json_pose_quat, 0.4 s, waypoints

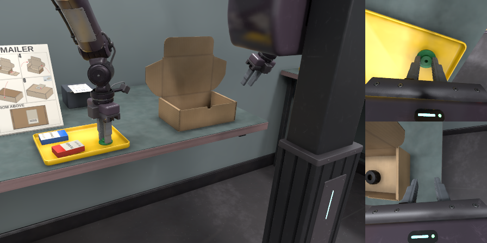R 413 -234 133, 41 22 -89, 11 -98 -19, 34. L 372 374 22, 0 0 -100, -97 -25 0, 23. Base. Camera -514 631 447, 79 -48 -37, -50 -86 4
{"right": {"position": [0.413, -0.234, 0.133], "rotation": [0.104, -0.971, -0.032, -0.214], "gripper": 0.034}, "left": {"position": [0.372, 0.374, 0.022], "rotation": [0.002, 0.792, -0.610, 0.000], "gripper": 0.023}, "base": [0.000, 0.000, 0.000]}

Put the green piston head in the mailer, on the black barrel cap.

{"right": {"position": [0.413, -0.235, 0.133]}, "left": {"position": [0.373, 0.371, 0.052], "rotation": [0.001, 0.792, -0.610, 0.000], "gripper": 0.001}}
